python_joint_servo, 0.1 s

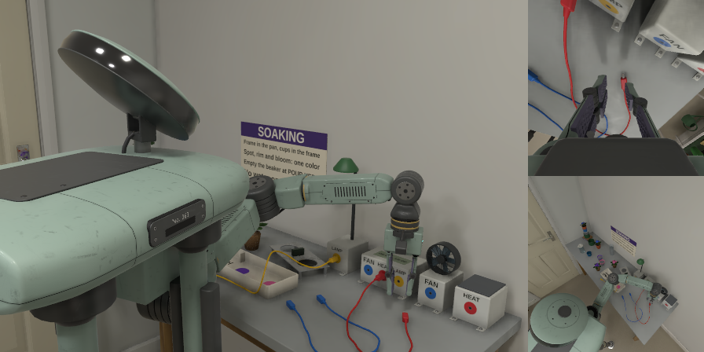R joints -3 108 83 88 73 98 87, 622 -370 79, 1 0 -100, 10 -100 0, 29. Torso joints 612. Base. Camera -497 -547 603, 88 42 -23, 44 -90 0
arm.servo_j([-0.050, 1.881, 1.443, 1.529, 1.273, 1.709, 1.524])
arm.gripper.move(0.029)
torso.move(0.612)
base.move(0.000, 0.000, 0.000)

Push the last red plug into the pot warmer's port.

arm.servo_j([-0.009, 1.875, 1.466, 1.551, 1.265, 1.676, 1.355])
